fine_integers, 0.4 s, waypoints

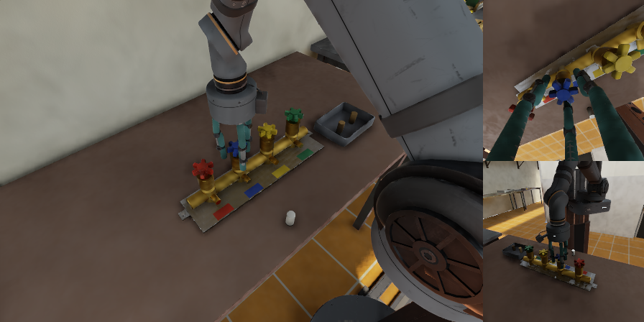R 439 -341 95, 0 0 -100, -57 -82 0, 58. Base. Camera 364 92 552, 10 -67 -74, -99 -9 -6
43924,-34136,9479,29950,-9419,10,5826,0,0,0

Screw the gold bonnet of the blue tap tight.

43934,-34093,9483,31395,265,16,5822,-9,-9,1
